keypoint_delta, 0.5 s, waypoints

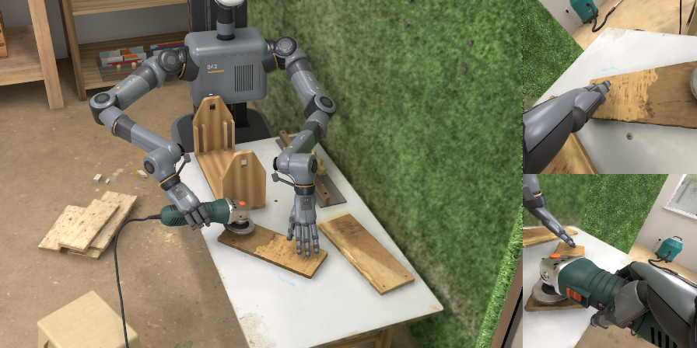R -171 1313 1550, 32 95 6, 50 -11 -86, 39, tips 25 13 126, 26 77 125, 6 60 124, -14 58 120. L 137 1371 1568, -3 98 22, -13 -22 97, 27, tips 58 -103 74, 33 -142 96, 6 -150 106, -22 -144 97. Base. Camera 1711, 1 59 81, 100 -1 0

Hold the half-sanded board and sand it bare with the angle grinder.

R496525512509498488494501515t504524498i498475493m500490495r500500500 L500534501501502494499499503t500499500i500500500m500498496r500500500 B500500500
